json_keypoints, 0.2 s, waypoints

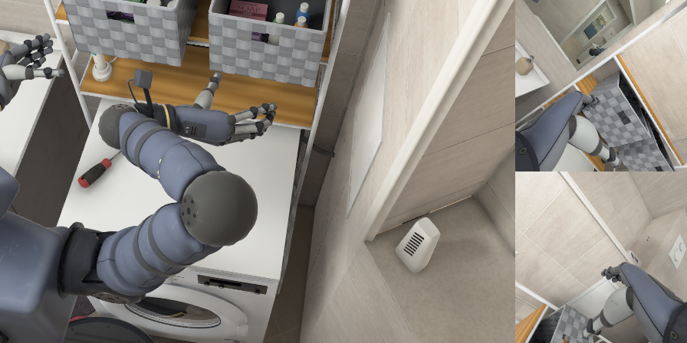R 403 -403 602, 86 -45 -22, -46 -89 1, 96, tips 15 -12 123, 21 106 124, 4 106 125, -13 107 122, -28 104 102. L 490 -4 510, 55 -83 -3, -81 -55 21, 96, tips 15 12 123, 21 -106 124, 4 -106 125, -13 -107 122, -28 -104 102. Camera -220 -476 1442, 49 3 -87, 15 -99 6
{"right": {"points": [298.9, -348.8, 628.9, 429.3, -351.3, 601.5, 376.1, -454.4, 603.1], "thumb": [14.9, -12.0, 123.1], "index": [21.1, 105.6, 124.3], "middle": [3.9, 106.3, 125.3], "ring": [-12.6, 106.7, 121.6], "little": [-28.1, 104.3, 102.2]}, "left": {"points": [423.9, 95.5, 513.5, 443.0, -36.1, 522.0, 537.2, 27.2, 497.8], "thumb": [15.0, 12.0, 123.1], "index": [21.1, -105.7, 124.2], "middle": [3.9, -106.2, 125.3], "ring": [-12.6, -106.9, 121.5], "little": [-28.2, -104.4, 102.2]}}

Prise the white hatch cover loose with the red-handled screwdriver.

{"right": {"points": [298.1, -349.6, 627.0, 428.5, -352.1, 599.7, 375.3, -455.1, 601.3], "thumb": [14.9, -11.0, 123.1], "index": [21.1, 104.6, 124.3]}, "left": {"points": [422.1, 93.7, 513.3, 441.3, -37.9, 521.7, 535.5, 25.4, 497.6]}}
